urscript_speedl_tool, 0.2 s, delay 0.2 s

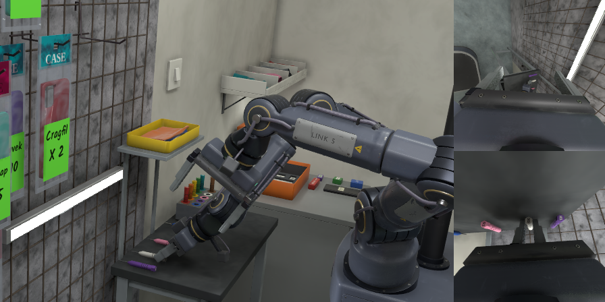R -93 696 1410, -67 70 23, -33 0 -94, 15. L -6 423 1077, -45 87 22, -82 -50 28, 110. Base. Camera 713, 3 28 96, 99 -10 0

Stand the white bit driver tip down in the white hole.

speedl(in_tool([0.000, 0.003, 0.000, 0.00, 0.00, 0.00]), a=5) # right
rq_move(227) # right
speedl(in_tool([0.000, 0.000, 0.000, 0.00, 0.00, 0.00]), a=5) # left
rq_move(0) # left
set_base([0.000, 0.000, 0.00])
